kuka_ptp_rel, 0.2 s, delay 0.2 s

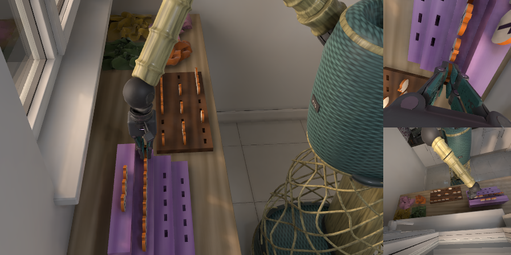R joints 131 1 30 99 -36 -43 140, 727 26 125, 0 -1 -100, 100 -3 0, 7. Torso joints 664. Camera 669 877 1026, -7 -72 -69, -100 9 1

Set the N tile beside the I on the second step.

PTP_REL {A1 -0.16, A2 0.04, A3 0.05, A4 0.07, A5 -0.26, A6 0.11, A7 0.23}
GRIP(0.5)
